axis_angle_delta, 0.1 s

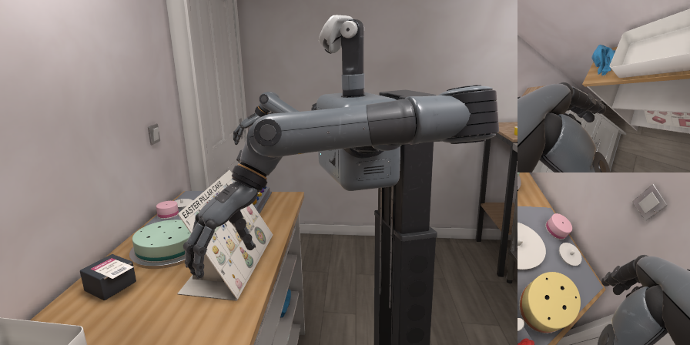R 313 -722 280, 6 -19 -98, 100 -3 7, 96, tips 17 -13 122, 29 106 123, 6 107 125, -18 107 121. L 463 461 327, 0 0 -100, -91 -42 0, 96, tips 17 13 122, 29 -106 123, 6 -107 125, -18 -107 121. Base. Camera 442 1119 671, -9 -95 -29, -99 11 -8

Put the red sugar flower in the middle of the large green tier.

right position: -0.4 -0.6 -2.2; rotation: 0.65 0.06 0.76 3.3; thumb: 0.0 0.0 0.0
left position: 0.0 0.1 0.0
base: 0.0 0.0 0.0
